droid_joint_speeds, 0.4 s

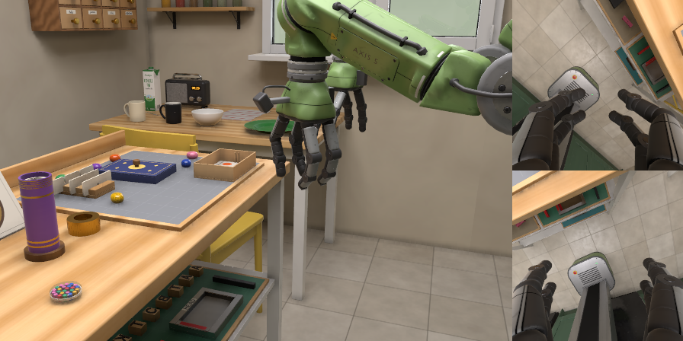R joints 16 -41 68 90 116 154 -147, 367 -272 146, 4 2 -100, -40 -91 -3, 126, tips 18 -74 147, 18 74 147, -18 74 147, -18 -74 147. L joints -19 -39 73 81 120 150 -85, 378 90 146, 2 -4 -100, 73 -69 4, 46, tips 18 36 147, 18 -26 147, -18 -26 147, -18 26 147. Torso joints 806. Base. Camera 237 837 377, 27 -92 -29, -96 -28 0

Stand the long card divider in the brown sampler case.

[0.00, 0.00, 0.00, 0.00, 0.00, 0.00, 0.00, 0.00, 0.000, 0.000, 0.000, 0.000, 0.000, 0.000, 0.000, 0.000, 0.000, 0.000, 0.000, 0.000, 0.00, 0.00, 0.01, -0.01, -0.01, 0.01, 0.01, 0.88, 0.000, -0.040, -0.002, 0.000, 0.014, -0.002, 0.000, 0.014, -0.002, 0.000, -0.014, -0.002, 0.000, 0.000, 0.000, 0.000]
